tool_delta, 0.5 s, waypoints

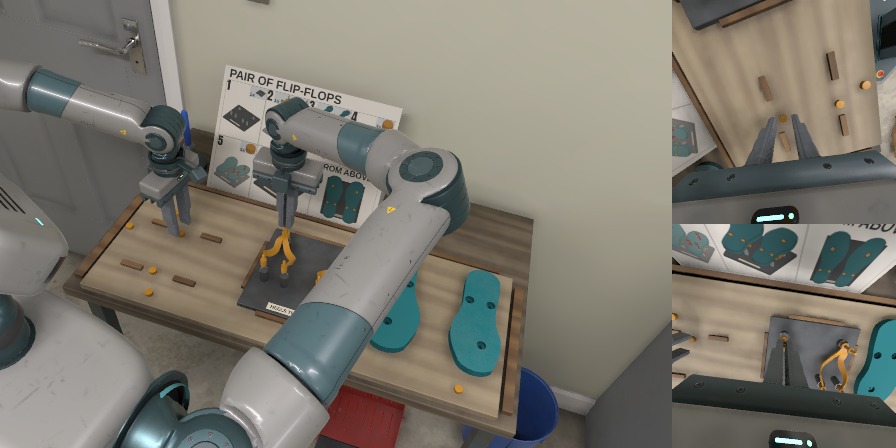R -31 867 811, 0 100 1, 95 1 -30, 5. L -264 921 832, 0 100 0, -45 0 -89, 30. Base. Camera 978, 6 73 68, 100 -9 0

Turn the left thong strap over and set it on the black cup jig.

R499501517500502500515 L500500500 B500500500
